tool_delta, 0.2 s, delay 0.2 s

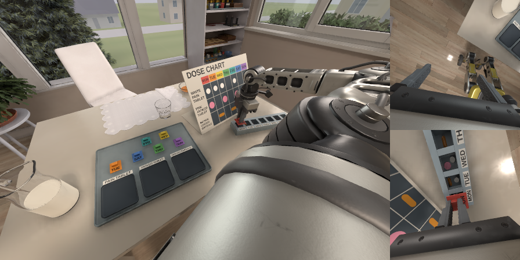R 221 414 481, 0 100 0, 24 0 -97, 13. L -360 127 -210, 0 100 0, 67 0 74, 110. Base. Head -48 46. Camera 1234, 0 72 70, 100 0 0

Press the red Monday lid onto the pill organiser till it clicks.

R501499519501500500497 L500500500 B500500500
